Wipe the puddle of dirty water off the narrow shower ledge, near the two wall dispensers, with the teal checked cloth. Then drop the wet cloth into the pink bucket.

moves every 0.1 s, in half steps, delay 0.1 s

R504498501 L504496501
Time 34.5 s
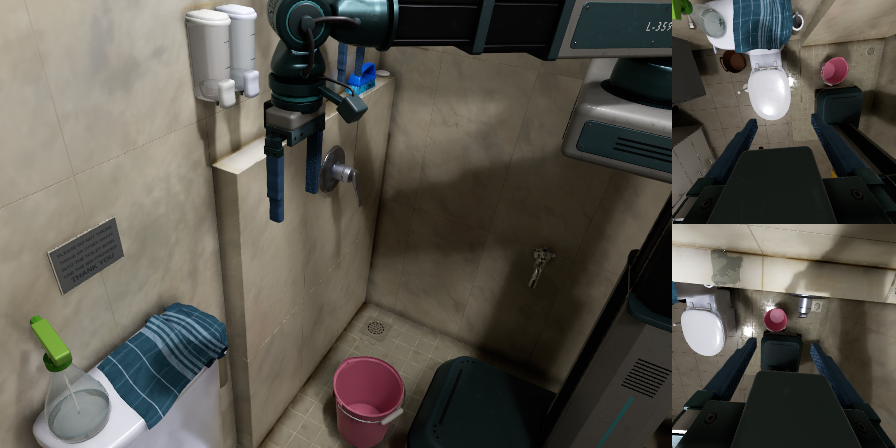C534 R516589537500600500549500587080e541527531 L493589389500600500548500588080e517527396

R510496510503502504500 L495496505503500504500
R523496527505502507500 L480496514506500509500
R539496548508504513500 L461494523509502515500
R552494568511506518500 L447492532509502519500
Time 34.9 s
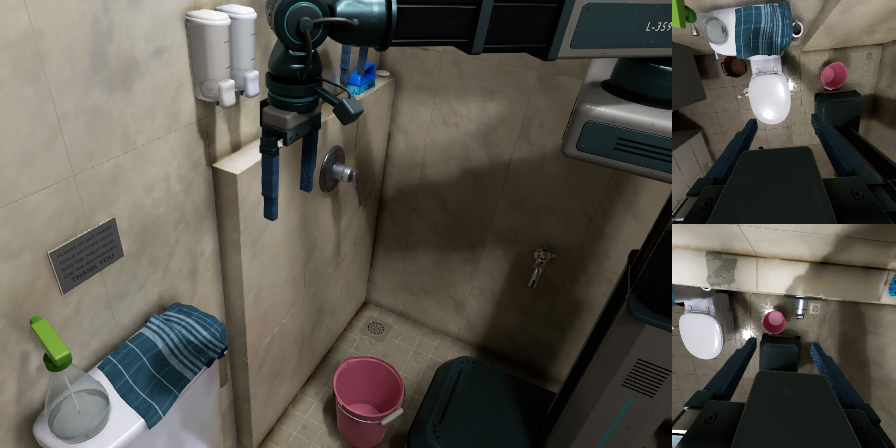C534 R519589540497600503550499587080e544527532 L490589390496600502548500588080e516527396

R563490581514508522500 L433490538512502524500
R568488588516508524500 L426484541515502526500
R571484591516508524500 L424480542517502528500
R571480593519508525500 L422476542517502528500
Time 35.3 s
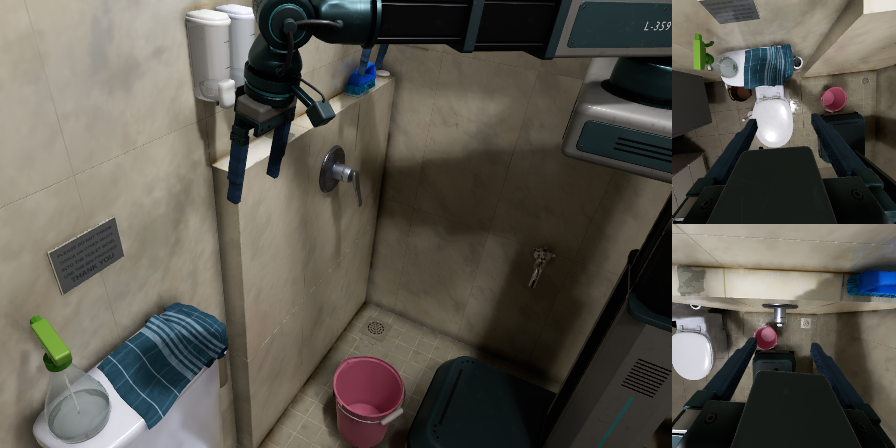C534 R531588557482598513554499584080e564527539 L475588398480597511550500587080e512527398

R571478593519508525500 L422474542517502528500
R571474591519508525500 L422470542517502528500
R571472591516510524500 L424466542517502530500
R570468589516510524500 L424460542515504530500
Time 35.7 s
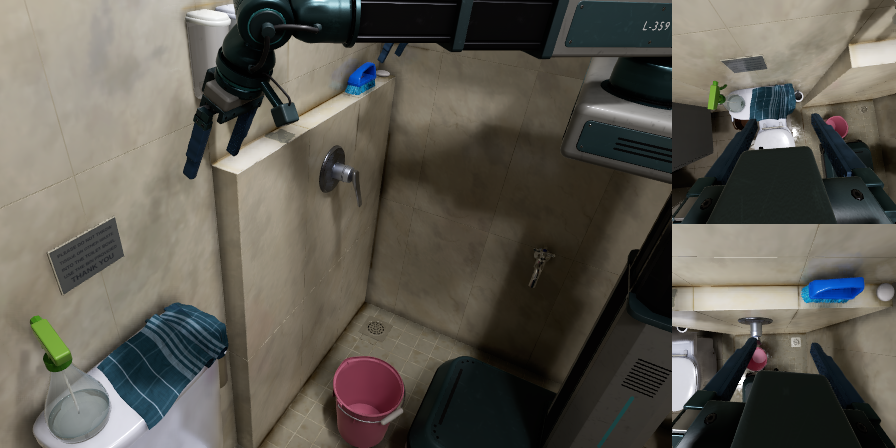C534 R546583576466590526559499581080e586527547 L458583407462590523551499586080e507527399

R568466586516508524500 L428460541515504528500
R563466581516508522500 L431460538515502526500
R554470568515506518500 L442462530514500522500
R542474554513506514500 L455468524511502516500
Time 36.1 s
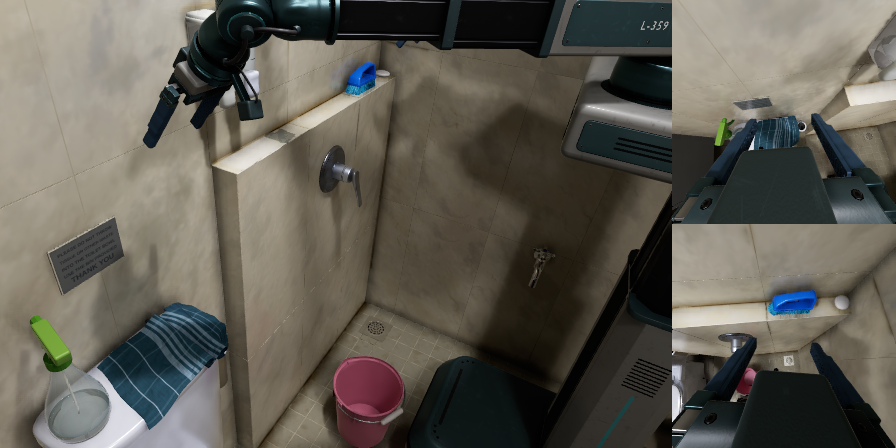C534 R559577594455581538564500577080e605527554 L443576415447578533553500585080e501527400

R528482532 L474478515506502511500
R513490514503502504500 L491488508
hold
hold
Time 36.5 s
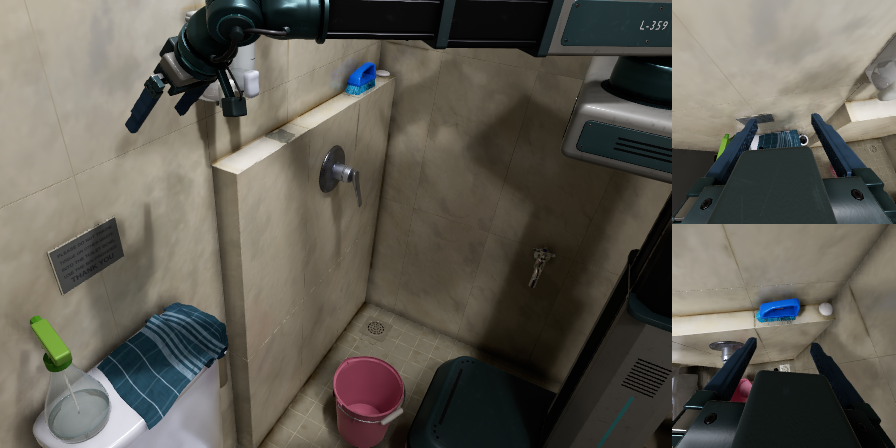C534 R563575599451576542565500576080e613527556 L438573418442573536554500584080e498527401

hold
hold
R504498499
R504502499 L502500500
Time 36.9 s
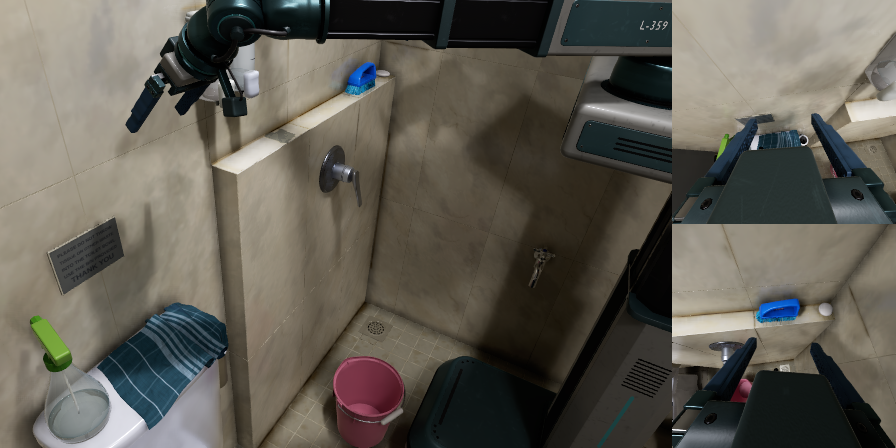C534 R563575599451576542566500575080e613527556 L438573418442573536554500584080e498527401

R502508500e500510500 L502506500e500510500
R502516500e500518500 L502514500e500518500
R502522500e500526500 L502522500e500526500
R504530499e500532500 L504528499e500532500
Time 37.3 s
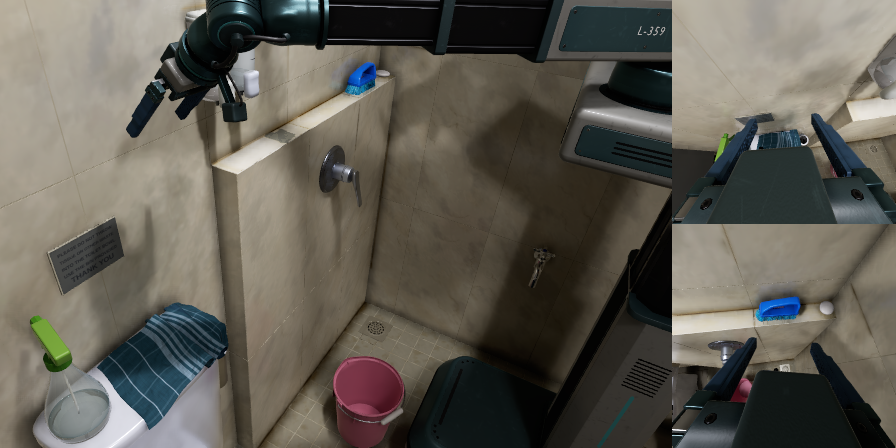C534 R563577599452577542566500575080e613528556 L438575418442573536554500584080e498528401

R502536500e500538500 L504534499e500538500
R502542502e498542502 L502540500e500542500
R502548502e498546502 L502548500e496546503
R504554499e496546503 L502554502e494546503
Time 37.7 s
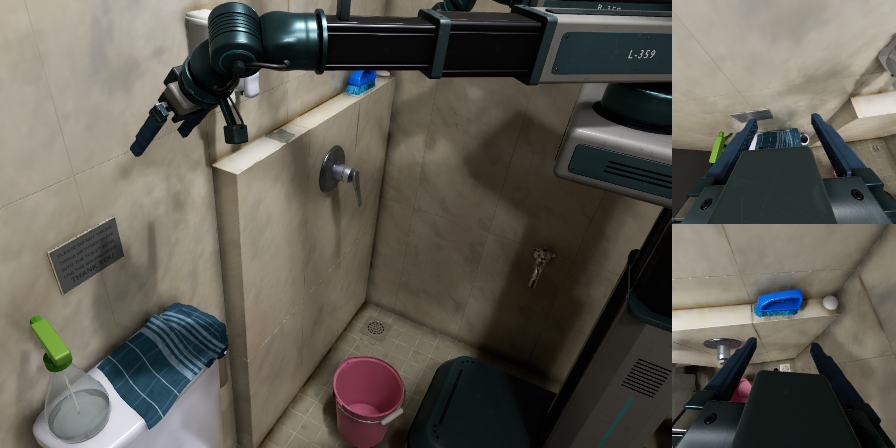C534 R563585599452577542566500575080e612536556 L438583418442573536554500584080e498536401

R504558499e495546505 L504556501e494546503
R502554500e496546503 L502552500e496546503
R502552500e498546502 L502550500e498546500
R502550500e500546500 L502548500e500546500
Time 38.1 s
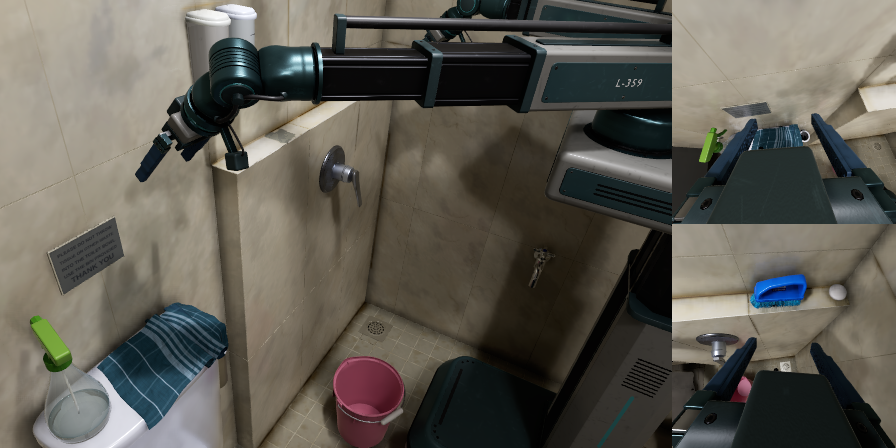C534 R563596599453578541566500575080e612546557 L438594418444574536554500584080e497546401

R502552500e498546500 L504550499e500546500
R502552500e498546500 L504550499e500546500
R504550499e500546500 L504550499e500546500
R504550499e500546500 L502550500e500546500
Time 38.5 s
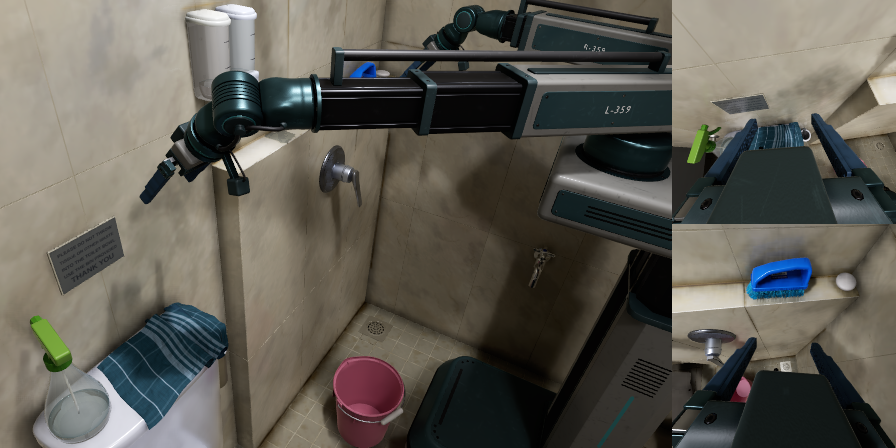C534 R563606599453578541566500575080e612556557 L438604418444574536554500584080e497556401

R504552501e500546502 L502550500e498546500
R502552502e498546502 L502550500e498546500
R502552500e498546502 L502550500e498546502
R502550500e500546500 L502548500e500546500
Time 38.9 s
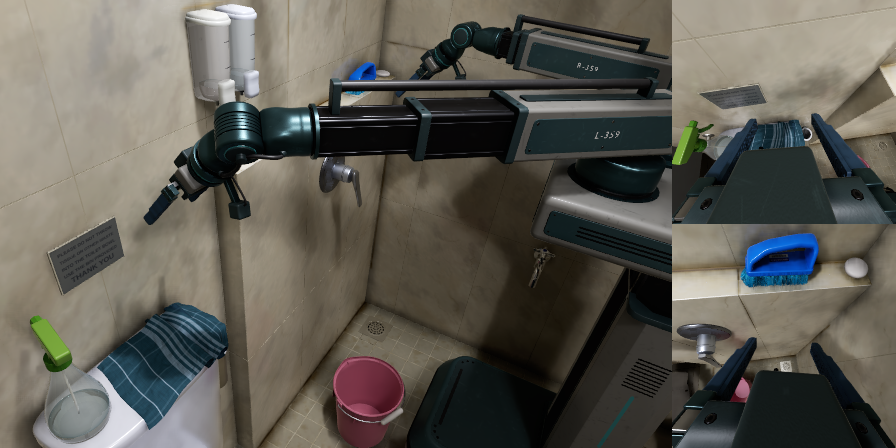C534 R564616599453578541566500575080e612566557 L438614418444575536554500584080e497566401

R502550500e500546500 L502548500e500546500
R502550500e498546500 L504550499e500546500
R502552500e498546500 L504550501e500546502
R502552500e498546502 L502552502e498546502
